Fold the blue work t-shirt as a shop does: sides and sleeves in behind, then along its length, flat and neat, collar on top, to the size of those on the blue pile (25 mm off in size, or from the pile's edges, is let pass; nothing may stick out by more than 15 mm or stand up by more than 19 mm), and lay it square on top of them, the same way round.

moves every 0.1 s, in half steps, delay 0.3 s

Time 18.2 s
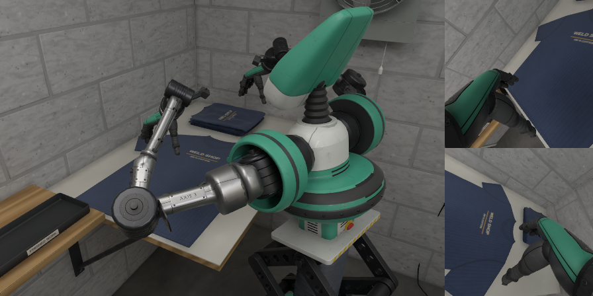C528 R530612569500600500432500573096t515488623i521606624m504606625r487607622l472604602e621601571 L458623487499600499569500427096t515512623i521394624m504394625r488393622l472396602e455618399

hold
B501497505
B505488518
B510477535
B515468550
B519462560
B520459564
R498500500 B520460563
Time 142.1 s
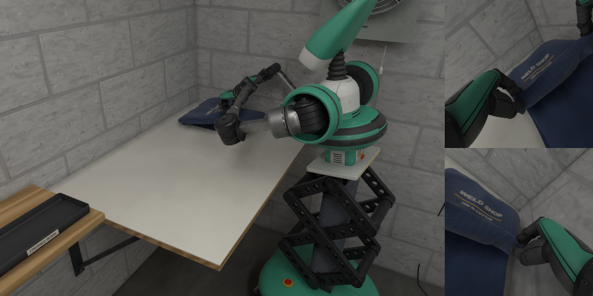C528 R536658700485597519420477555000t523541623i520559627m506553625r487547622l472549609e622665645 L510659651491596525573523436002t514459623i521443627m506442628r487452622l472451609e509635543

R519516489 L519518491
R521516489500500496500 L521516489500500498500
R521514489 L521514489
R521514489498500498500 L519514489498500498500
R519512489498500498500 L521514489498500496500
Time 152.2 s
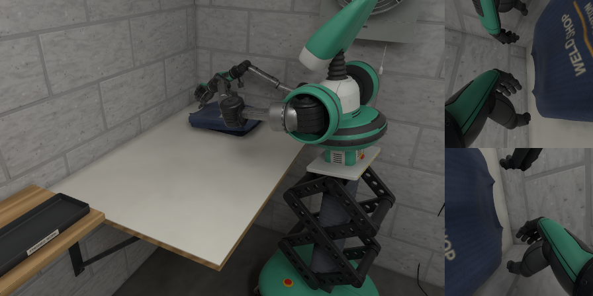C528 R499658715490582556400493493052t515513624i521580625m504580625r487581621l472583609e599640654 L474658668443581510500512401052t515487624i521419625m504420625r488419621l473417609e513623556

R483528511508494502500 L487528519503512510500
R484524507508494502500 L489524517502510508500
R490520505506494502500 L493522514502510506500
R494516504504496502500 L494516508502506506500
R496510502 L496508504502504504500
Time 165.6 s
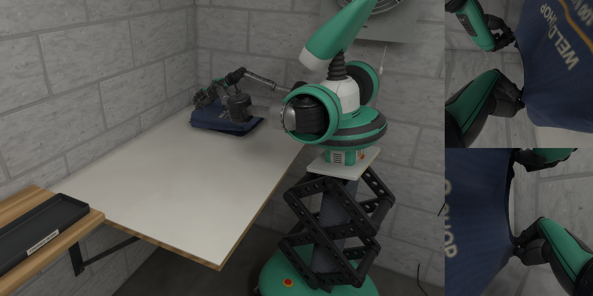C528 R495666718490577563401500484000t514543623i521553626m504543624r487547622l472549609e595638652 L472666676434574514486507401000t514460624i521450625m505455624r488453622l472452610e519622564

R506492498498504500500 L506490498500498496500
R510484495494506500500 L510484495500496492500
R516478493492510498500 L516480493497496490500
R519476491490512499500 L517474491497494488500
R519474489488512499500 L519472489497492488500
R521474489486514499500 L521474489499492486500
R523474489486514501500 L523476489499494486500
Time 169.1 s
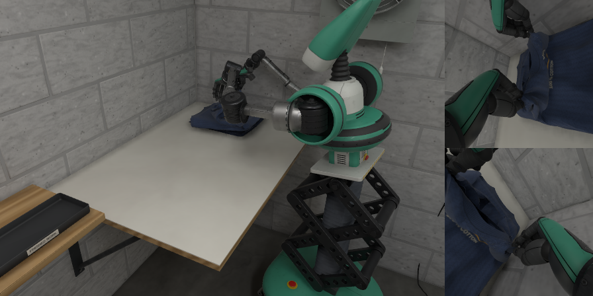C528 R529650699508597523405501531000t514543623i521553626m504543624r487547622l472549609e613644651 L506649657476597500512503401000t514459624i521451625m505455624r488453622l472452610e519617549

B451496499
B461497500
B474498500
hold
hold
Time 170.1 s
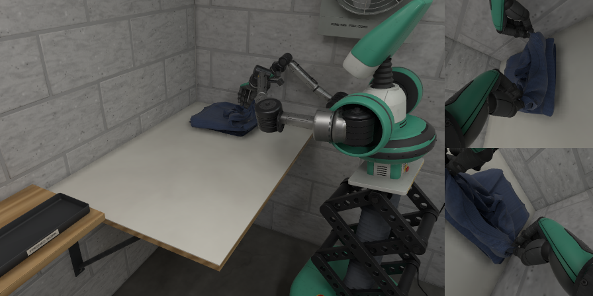C528 R554649683508597523405501531000t514543623i521553626m504543624r487547622l472549609e639644634 L532649641476597500512503401000t514459624i521451625m505455624r488453622l472452610e543617533

hold
hold
hold
hold
hold
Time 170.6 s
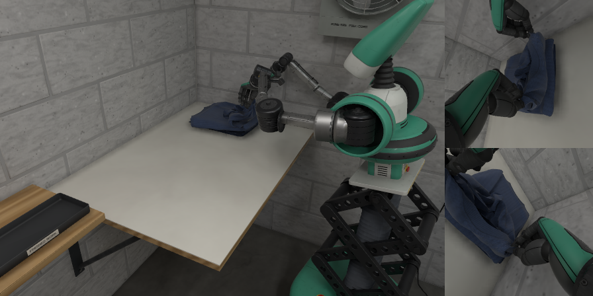C528 R555649683508597523405500531000t514543623i521553626m504543624r487547622l472549609e639644634 L532649641476597500512503401000t514459624i521451625m505455624r488453622l472452610e544617533

hold
hold
R504498498 L504498498
R510498495 L510498495
R517500491 L517500491
R525500488498502500500 L525500488500498498500
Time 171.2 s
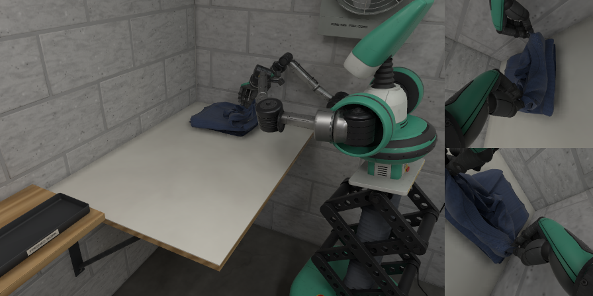C528 R555649683508597523405500531000t514543623i521553626m504543624r487547622l472549609e639644634 L533649641475597500512503401000t514459624i521451625m505455624r488453622l472452610e543617533

R533500486 L531500484498498498500
R539502482498502500500 L537502482
R543504479498502498500 L543504479498498498500
R545504479498502498500 L547504479
R547506477498502498500 L547506477498498496500
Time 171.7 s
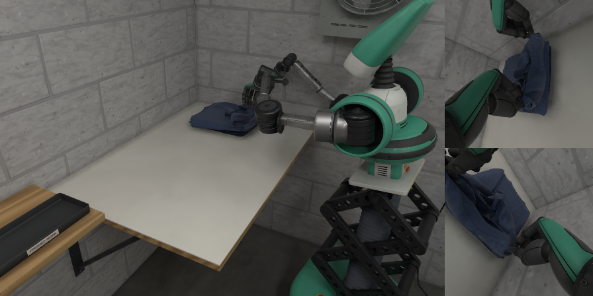C528 R560649680507597522405500532000t514543623i521553626m504543624r487547622l472549609e643648634 L538649638476597500513503401000t514459624i521451625m505455624r488453622l472452610e542617532

R547508477498504498500 L547508477
R547508477496504500500 L547510479498498498500
R545510477 L545510479498498498500e498502496
R545510479498502498500 L545510477498498496500e498500496
R545510479498502498500 L545510479498498496500
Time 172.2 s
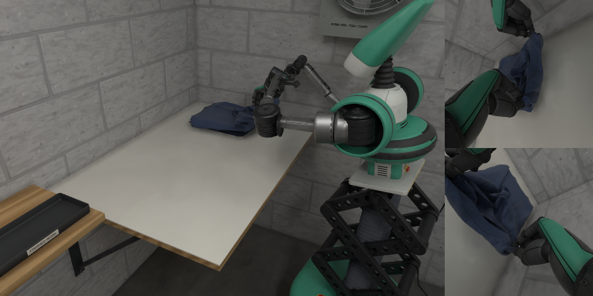C528 R572650675509597521406501534000t514543623i521553626m504543624r487547622l472549609e652654633 L550650632478598498514502401000t514459624i521451625m505455624r488453622l472452610e541620529

R543512479498502498500 L543514479
R543518479498502498500 L543518479498498498500
R543522477498504498500 L543522477498498496500
R543524477 L545524477
R543526479498502500500 L543526479498498496500
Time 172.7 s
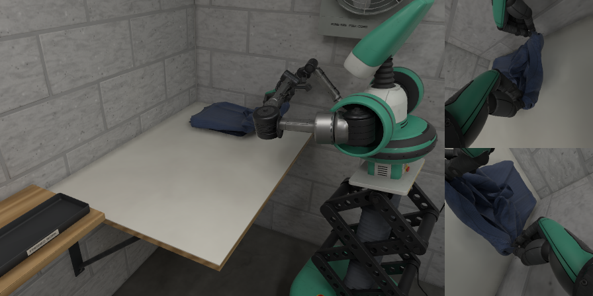C528 R584653669509598519407502536000t514543623i521553626m504543624r487547622l472549609e662660631 L562654627480598497516500401000t514459624i521451625m505455624r488453622l472452610e541621528

R541530479498502500500 L541530479
R539532482498502498500 L541532481498498498500
R537532482498502498500 L539534482498498496500
R535534482498504498500 L535534482e504514500
R533534482 L531534482500498498500e504512498
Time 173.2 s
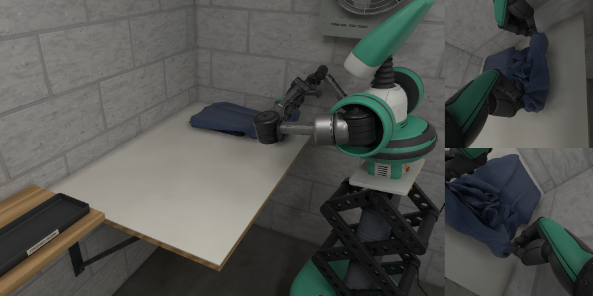C528 R596661663509598518408502538000t514543623i521553626m504543624r487547622l472549609e674666625 L574661621483598495518498402000t514459624i521451625m505455624r488453622l472452610e542626527

R529534484498502500500e532516464 L529534484500498498500
R527534486498502500500 L527536486498498496500
R525536488498502498500 L525536488
R521536491498502498500 L523536491
R517536489 L519536491500498498500
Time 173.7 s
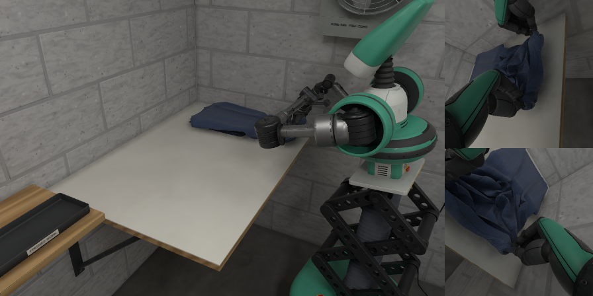C528 R605670658511598516409503540000t514543623i521553626m504543624r487547622l472549609e685671617 L583670616485599494519497402000t514459624i521451625m505455624r488453622l472452610e543631527

R515532491498500500500 L515534491
R514528493498502498500 L514528493
R510524495498502498500 L510522495498500500500
R506518498 L506516496
R504510498 L504510498
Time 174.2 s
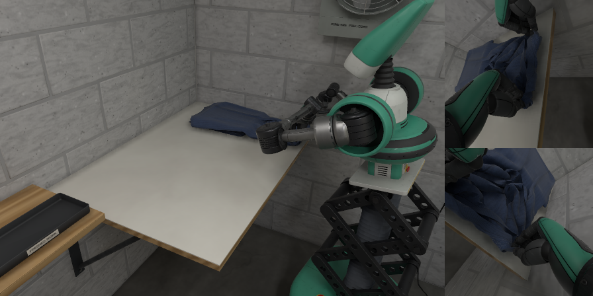C528 R611679656511598515409505541000t514543623i521553626m504543624r487547622l472549609e692673609 L589680614487599493521496402000t514459624i521451625m505455624r488453622l472452610e545636527

R502504498
L500502500500500498500
hold
hold
hold
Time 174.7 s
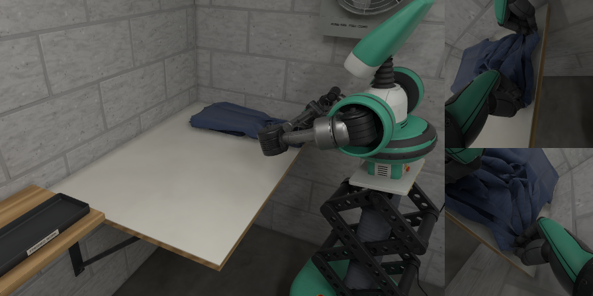C528 R613683655512598514409506542000t514543623i521553626m504543624r487547622l472549609e695673606 L590683613487599492521495402000t514459624i521451625m505455624r488453622l472452610e546638527

hold
hold
R500500498
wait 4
R502500500t506531483i498479490m501496497r500503500l499502500 Lt506466481i497520490m500506496r499497501l499497500
R502498500t503510494i499499498m500509501r499512501l498512502 L500498498t503487493i499502498m499491501r499488501l497488501
R502498498t501483502i500516500m499528503r499523502l499524501 L502496498t501514501i500480501m499476502r499477502l498476501
R502496498t500471502i500521500m499534503r500523500l501523500 L502496498t502525500i500477500m500471501r500472499l500475500
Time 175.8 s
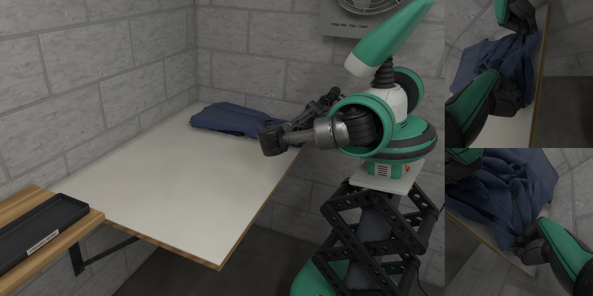C528 R613683655512598514409506542000t514543623i521553626m504543624r487547622l472549609e695673606 L590684613488599492521495402000t514459624i521451625m505455624r488453622l472452610e546638527

R502496500t500467502i500520498m500528500r501515499l502519499 Lt503531501i499474498m500473500
R502496500t500482500i500514499m500513498r501509498l502511499 L500496498t501518500i499485499m500480499l501491499
R502494500t500495499i500506499m500502498r500507499l501506499 L500494498t500506500i499494500m500487499l502495499
R502492500t500501500m500499500r500505500 L500492500500498500500m500492499
R500486500500500502500 L500488500
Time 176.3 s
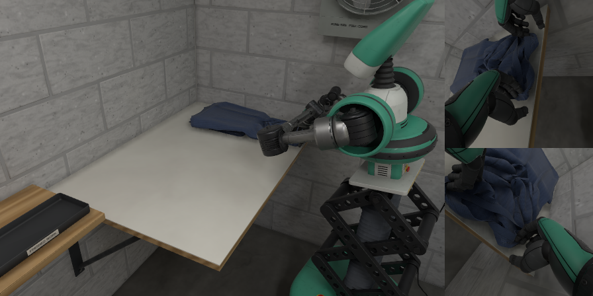C528 R613683654512598514409506542039t515520625i521572626m504576627r487572622l472574610e695673606 L591683612488599492521495402036t515479624i521428626m504427625r487425622l471425610e546638527

R500480500 L500482498502498500500t500499500m500499500
R500476500 L500476496502496500500m500504501e494486502
R498472500 L498472496500496502500m500507502
R496470500 L496470496500496502500
R498470500 L496468494500496500500m500504501
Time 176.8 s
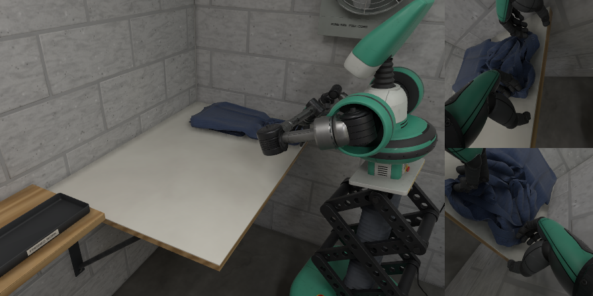C528 R613679654512598514409505542048t515515624i521578625m504578625r487578622l473580609e694673608 L590680612488599493522495403051t515485624i521422625m504415624r487422621l473420609e545636527

R498468500502500502500 L494468492500494500500m500502500
R496468498 L492468493502494500500
R494468498 L490466493502492500500
R492468502500498500500 L488466493502490500500
R488468505 L482466493502488498500
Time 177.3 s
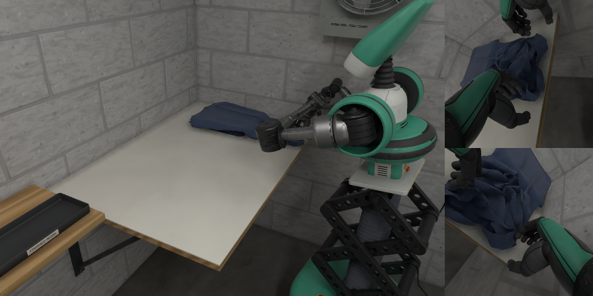C528 R612671655511598514409504542048t515515624i521578625m504578625r487578622l473580609e691672612 L589671610488599493527496404047t516484624i521422625m504422626r487422621l473420609e544633527

R482468505500498502500 L475464491502486498500
R476468507 L467464492502484500500
R473468510500498502500 L461464492500484500500
R467468512 L455464493502486498500e485480485
R463470512502498502500 L449464493502486498500e485478481
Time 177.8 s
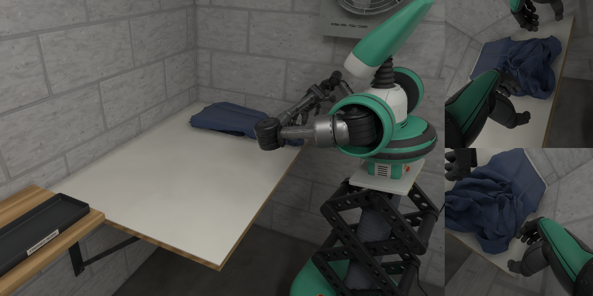C528 R609663655510598515409503541048t515515624i521578625m504578625r487578622l473580609e686670618 L585663609490599494536498407047t516484624i521422625m504422625r487422621l473420609e542631526

R459468513 L445462493502486500500
R455468515502498502500 L441460494502486500500
R453470517500498502500 L439462492502486498500
R453470517500498502500 L439464492502486498500
R457472515 L443468493502488500500
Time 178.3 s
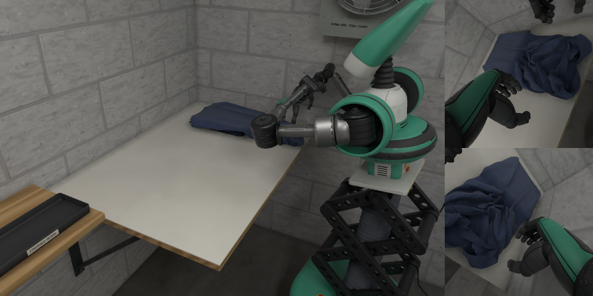C528 R600655658508598515408502539048t515515624i521578625m504578625r487578622l473580609e675665626 L572653607491599494549499413047t516484624i521422625m504422625r487422621l473420609e539626522

R465478512502498502500 L454474495502490500500
R474484508 L466480494500492500500
R484490505 L480486497500494500500
R492494502 L490492499
hold
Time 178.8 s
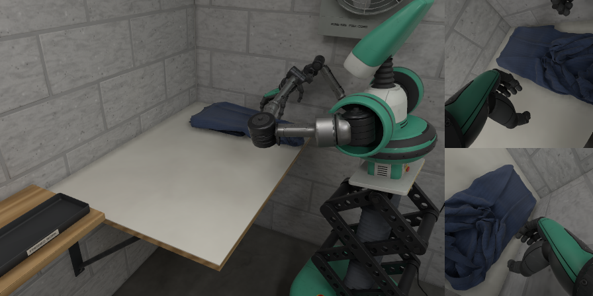C528 R588648663507598516407501538048t515515624i521578625m504578625r487578622l473580609e664659632 L557644605493600495559500419047t516484624i521422625m504422625r487422621l473420609e536623516

R500500500
hold
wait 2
L502500500
hold
hold
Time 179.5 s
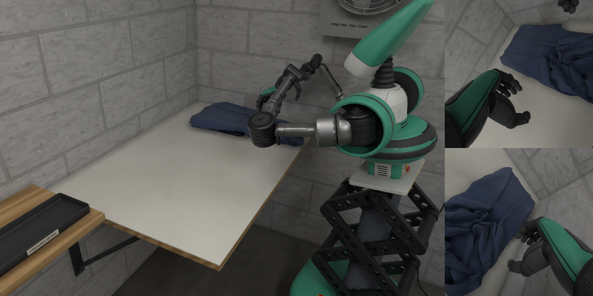C528 R586646663507598516407500537048t515515624i521578625m504578625r487578622l473580609e661658633 L554643604493600495561500420047t516484624i521422625m504422625r487422621l473420609e535622515

hold
R504504498502496500500 L506502502500502500500
R508510496502492500500 L510506503500506498500
R516518493504488500500 L516508507498510496500
R519524491508486500500 L521510511498512496500
R521528491510484499500 L525512513498512494500
R523530491510482497500e539520482 L527512512496512494500
R523530491510480497500 L527512512496514494500
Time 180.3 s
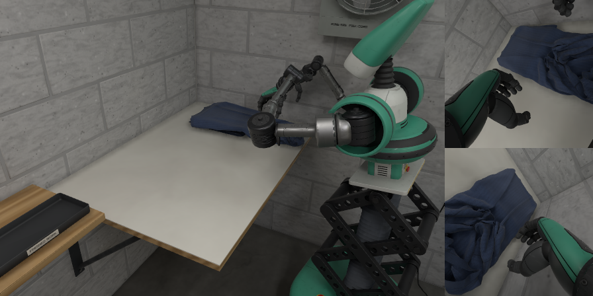C528 R587649663506598519405500532048t515515624i521578625m504578625r487578622l473580609e665660632 L556644605495600494557498418047t516484624i521422625m504422625r487422621l473420609e536623516

R521530489508480500500 L527514512498514494500
R523530491508480500500 L525514513498514494500
R523530491510482497500 L525514513498514494500
R523532489510482497500 L527512514498514494500e505500514
R523532491510482497500 L527512514498512494500
